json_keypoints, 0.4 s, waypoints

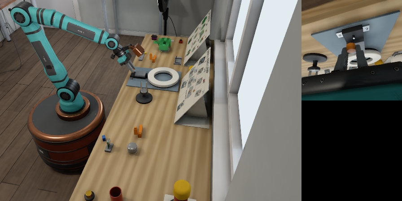R 536 -144 68, 50 -21 -84, 37 93 -1, 20. Camera 426 -1577 1029, 12 75 -65, 99 -16 0
{"arm": {"points": [475.5, -118.3, 169.0, 528.2, -162.4, 68.6, 543.3, -124.9, 68.2]}}

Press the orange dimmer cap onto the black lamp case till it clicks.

{"arm": {"points": [478.0, -110.9, 159.1, 535.0, -142.9, 58.0, 542.0, -124.2, 58.0]}}
